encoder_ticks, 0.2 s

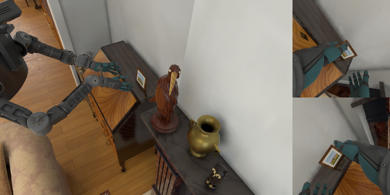R joints 72 24 -75 85 -140 45 -51, 701 51 1116, 28 87 -41, 85 -42 -32, 37, tips 69 88 86, 33 135 105, 6 145 111, -22 137 106. L joints 41 23 -42 110 2 -80 152, 656 81 1132, 78 -58 -25, -42 -77 47, 46, tips 68 -88 86, 34 -145 94, 6 -153 103, -23 -147 95. Torso joints 401. Base. Camera 852 -934 2024, 1 67 -74, 100 -1 0
2870,2326,1198,3010,459,2556,1472,37,69,88,86,33,135,105,6,145,111,-22,137,106,2511,2307,1568,3296,2067,1141,3775,46,68,-88,86,34,-145,94,6,-153,103,-23,-147,95,401,0,0,2048

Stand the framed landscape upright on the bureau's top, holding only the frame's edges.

done
